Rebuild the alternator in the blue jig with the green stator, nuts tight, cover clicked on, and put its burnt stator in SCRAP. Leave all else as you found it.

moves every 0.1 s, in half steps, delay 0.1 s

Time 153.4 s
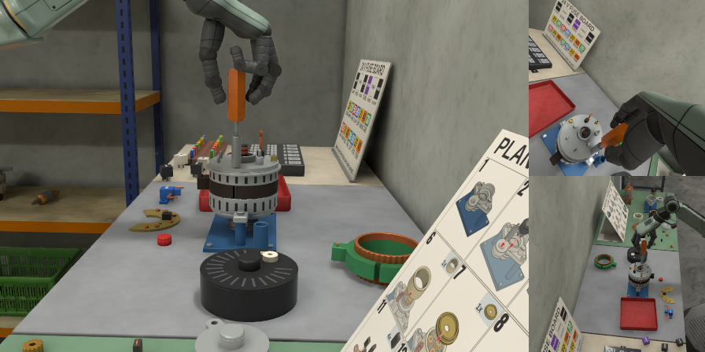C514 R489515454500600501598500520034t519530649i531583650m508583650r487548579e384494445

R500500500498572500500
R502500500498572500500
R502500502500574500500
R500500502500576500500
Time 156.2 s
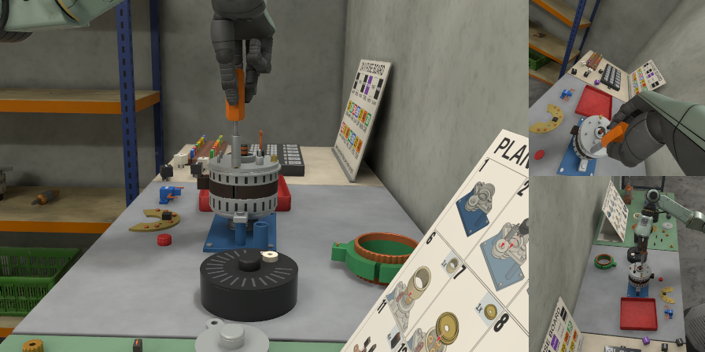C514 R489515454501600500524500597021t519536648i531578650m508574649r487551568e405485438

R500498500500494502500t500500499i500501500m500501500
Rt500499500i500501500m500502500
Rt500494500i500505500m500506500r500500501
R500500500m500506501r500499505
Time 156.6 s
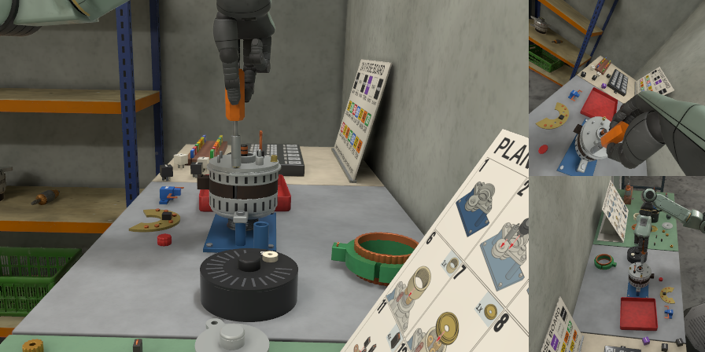C514 R489515454500600500517500598024t519535648i532580650m508576649r487550569e408483437

Ri499503500m500505501r500499507
Rt501498501i499500500r500499507
Rr500499505
Rm500501500r500499504
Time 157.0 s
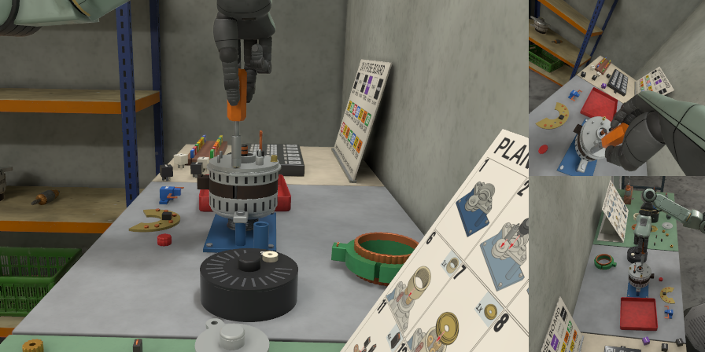C514 R489515454500600500518500598034t519530649i531583650m508582650r487549577e408483437

Rr500500502
Rr500500501
hold
hold
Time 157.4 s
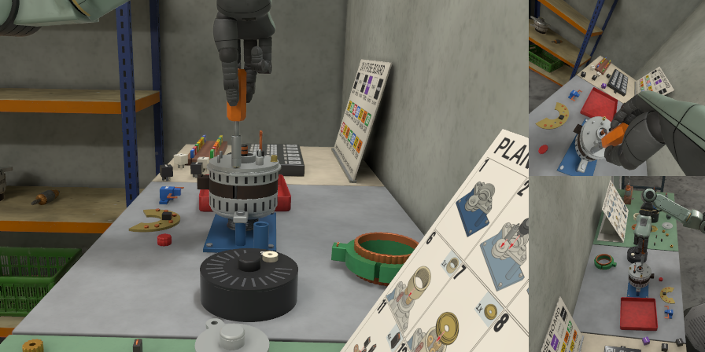C514 R489515454500600500518500598035t519529649i531583650m508583650r487548579e408483437

hold
R500500500500532500500
R500500500500566500500
R498500500500580500500
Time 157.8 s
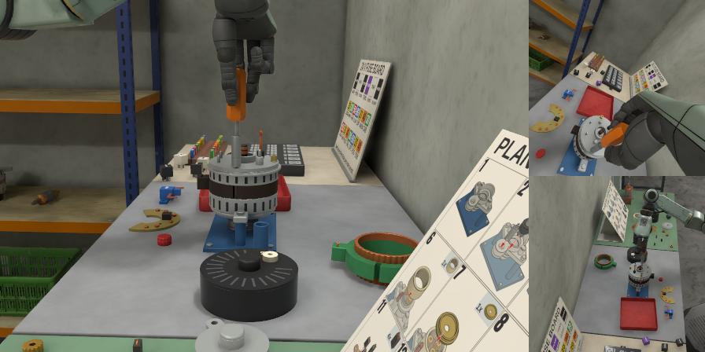C514 R490515454499600500534501594035t519529649i531583650m508583650r487548579e406484437

R498500502500584498500
R498500502500582498500
R500500500500580498500
R500500500498578500500
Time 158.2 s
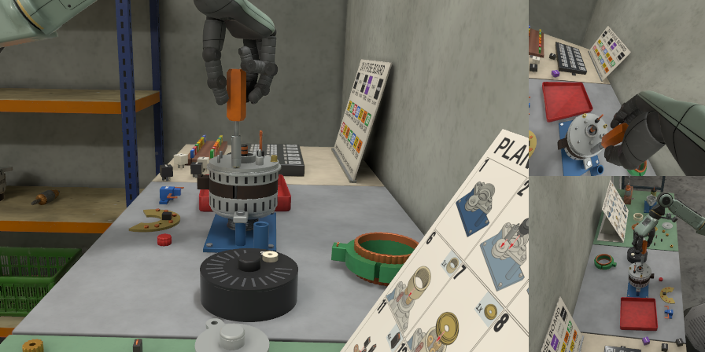C514 R489515454500600500582500557035t519529649i531583650m508583650r487548579e391492441

R500500502498574500500
R500500502500574498500
R500500500500574498500
R500500500498572500500
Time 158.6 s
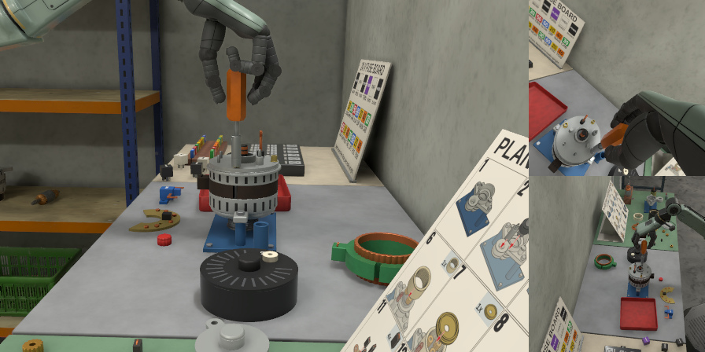C514 R489515454500600501600500503035t519529649i531583650m508583650r487548579e382495446

R502500502498572500500
R502500502498574500500
R500500500498576500500
R500500500500578502500t500503500i500498500m500499500
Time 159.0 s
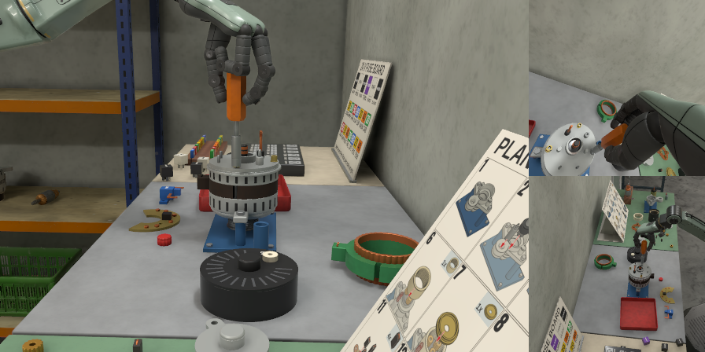C514 R489515454501600500587500450035t519529649i531583650m508583650r487548579e383494451

R500500502500580502500t500507500i500494500m500495500
R502498502498578502500m500492500
R502498500498554502500t500506500i500494500m500495500
Rt500501500i500499500m500495500
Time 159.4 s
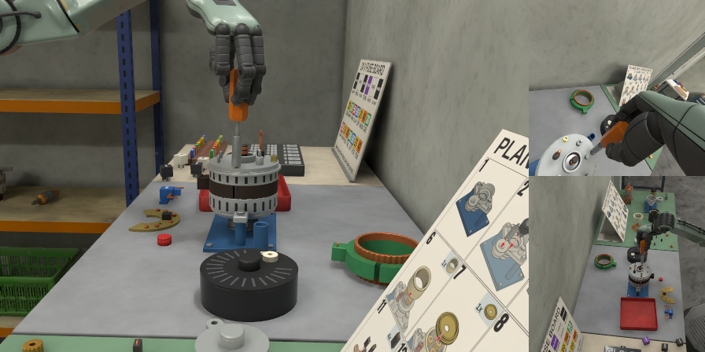C514 R490515454501600500546500411024t519535649i531578650m508577650r487548579e393490457

R498500500500474502500t501505498i500497499m500499499
R498500500500436500500t501511496i499494498m500497498r500501498
R496500499500420500500t502517495i499491497m500495497r500500496
R498498500500418500500t502517495i498490497m500494498
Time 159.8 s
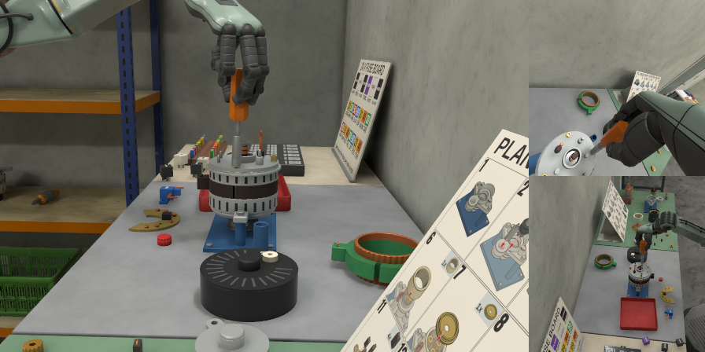C514 R489515454500600500567500426020t519537648i531578650m508574649r487549578e391492456

R500498500500422498500r500500497
R500500500500424498500r500500497
R500500500502426500500r500500497
R500498500502426500500t501516495i499489497r500501497
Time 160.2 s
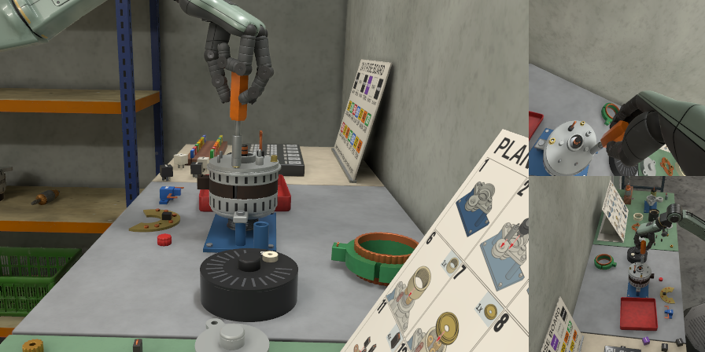C514 R489516454500600499597500475018t520538648i530577650m508573649r487549574e382495450

R500498498500426498500r500501497
R500498498500426498500
R500498500502426500500r500501497
R500500500502424500500
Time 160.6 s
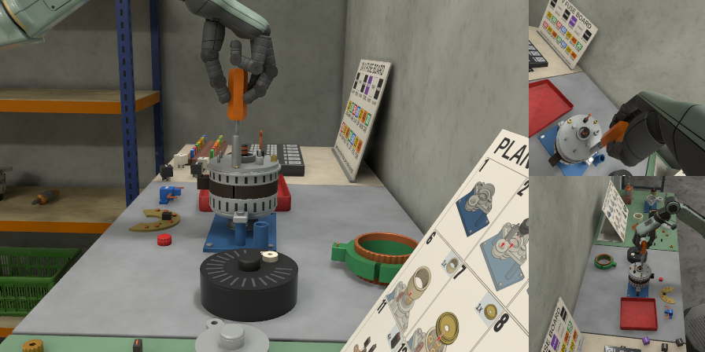C514 R489515454500600499595500530018t520538648i531577650m508573649r487550570e383494445

R500498500502422500500t501514496i499491497
R500498500500420500500t500506498i499496499m500498499r500500501
R500500498500416500500t500499500i500501500m500501500r500499502
R500500498502414502500
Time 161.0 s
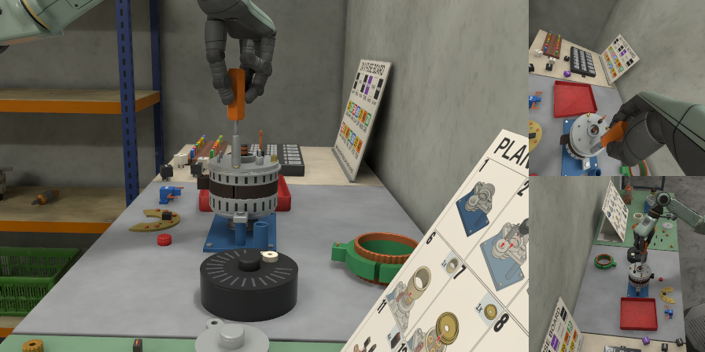C514 R489515454501600499562500579019t519537648i531577650m508573649r487550569e394491441

R500498500502418502500i500501500m500501500
R502498500500444500500t500499500i500501500m500501500
Rt500498500i500502500m500503500
R498498502500522502500t500494500i500506500m500507500r500500502
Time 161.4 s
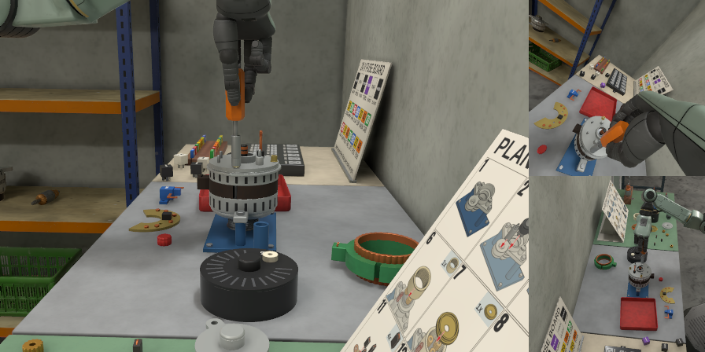C514 R490515454501600500517500598023t519536648i531580650m508575649r487549570e408483437

R498498502500560502500i500504500m500507501r500499505
R498500500500578500500i500501500r500499507
R498500500500584498500r500499506
R500500500500584498500r500500504
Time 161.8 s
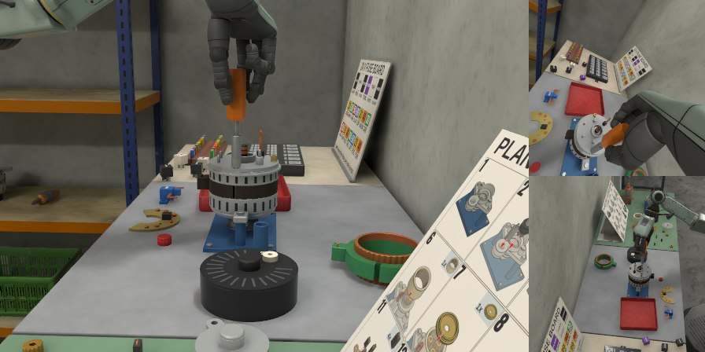C514 R489515454499600500558501581033t519530648i531583650m508582650r487548576e399488439

R500500500500580498500
R500500502500576500500t500499500
R500500502498574500500
R500500500498574498500
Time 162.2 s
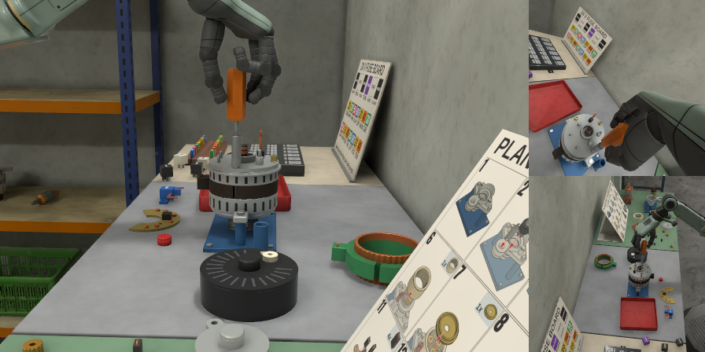C514 R489515454499600501594501534034t519530648i531583650m508582650r487548579e386493444

R500500500498574498500
R500500502498572500500
R502500502500572500500
R500500500500572500500
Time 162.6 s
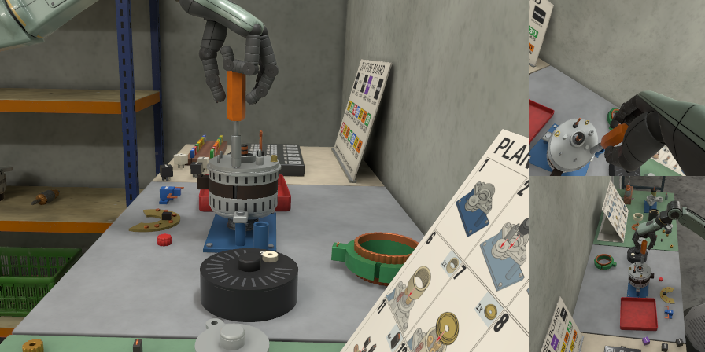C514 R489515454500600501598500479034t519529648i531583650m508582650r487548579e381495448

R500500500498574500500
R502500502498578502500i500499500
R500500502498580502500t500503500i500495500m500496500
R502498500498582502500t500507500i500494500m500493500
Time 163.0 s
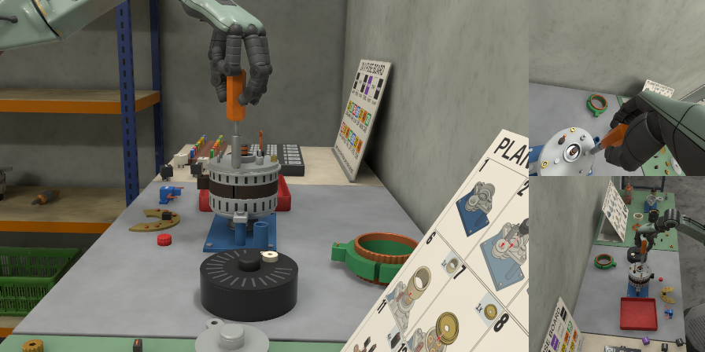C514 R489515454500600501570500429034t519529648i531582650m508582650r487548579e387493453

R502500500500560502500t500510500i500494500m500495500
R500500502500526502500t500503500i500494500m500495500
R498500500500482502500t501500500i499497499m500499500
R498500500500442500500t502507498i498495498m500496498r500500498
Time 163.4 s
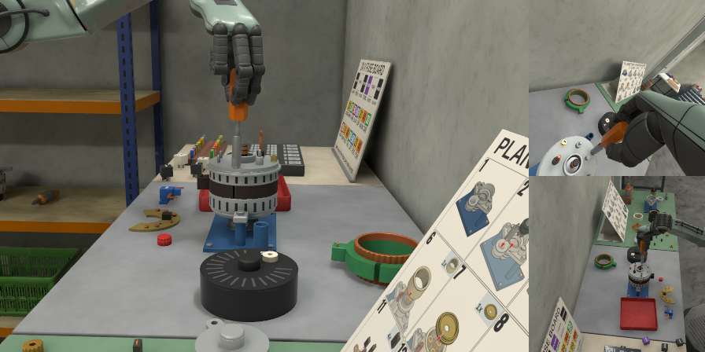C514 R490515454500600500543500410023t519534649i532577651m508576650r487548579e396489458

R498500500500422500500t502516495i498494497m500495497r500500496
R498500500500418500500t502518495i499492498m500494498
R500500500500420500500i499490498m499493498r500500497
R500500500500424498500t501516496r500500497
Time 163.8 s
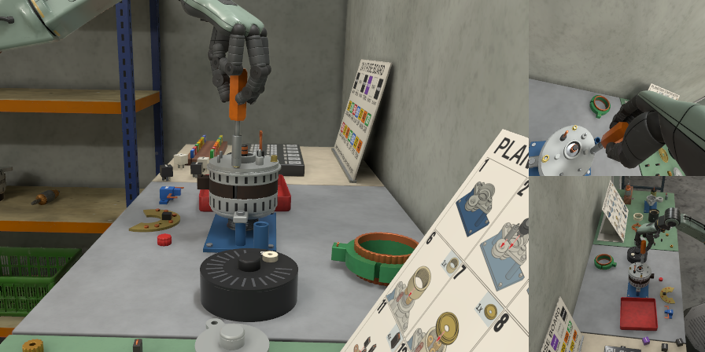C514 R489515454499600500585500447021t520536648i531577650m508575649r487548575e386493453

R500500500500426498500r500500497
R500500500500426500500r500501497
R500500498502426500500r500501497
R500500498502426500500
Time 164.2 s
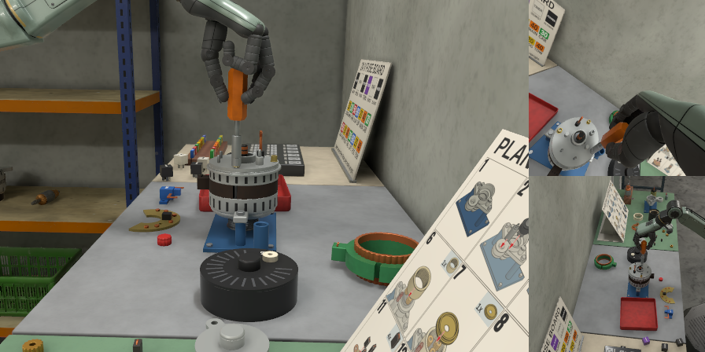C514 R489515454500600499600500500021t520535648i531576650m507574649r487549571e382495448

R500500500500428500500t500517495r500501497
R500500500500426500500
R500500500502422500500
R500500498502418500500r499502499
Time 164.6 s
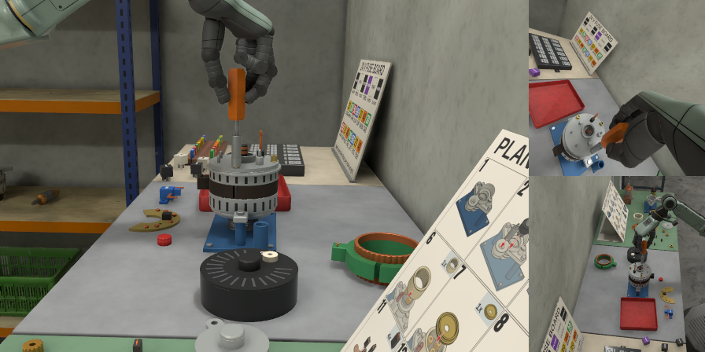C514 R489515454500600499585500553021t519535648i531576650m507574649r487550568e387493443

R500500498500416500500t501516495i499491497m500494497
R500500498500416502500t500508498i499496499m500497499r500501500
R500500500500416502500t501500500i500501500m500500501r501498501
R500500500502438502500t500499500m500501500
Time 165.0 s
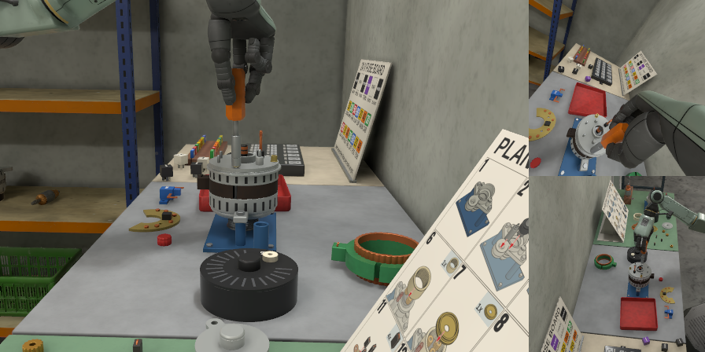C514 R489515454501600500537500593022t519535648i531576650m508574649r486552568e401487438

R500500500502472502500i500501500r500499500
Ri500501500m500501500
Rt500499500i500502500m500502500
Rt500495500i500506500m500507500r500500501
